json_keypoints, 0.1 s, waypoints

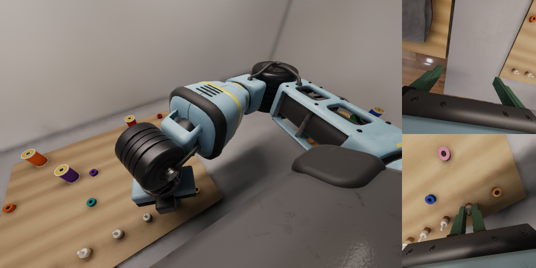R 336 -34 35, 0 0 -100, -33 -94 0, 14. L 352 507 181, 0 0 -100, 0 -100 0, 110. Base. Head -30 50. Camera 207 -38 421, 56 -32 -77, -50 -87 0
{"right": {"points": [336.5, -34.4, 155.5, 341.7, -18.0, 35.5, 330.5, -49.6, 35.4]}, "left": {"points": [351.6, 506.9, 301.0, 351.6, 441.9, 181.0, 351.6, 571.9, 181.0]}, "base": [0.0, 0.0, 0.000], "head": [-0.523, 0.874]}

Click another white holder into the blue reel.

{"right": {"points": [336.6, -34.5, 167.5, 339.6, -24.3, 47.5, 332.6, -43.3, 47.4]}, "base": [0.2, 0.3, 0.001], "head": [-0.510, 0.871]}
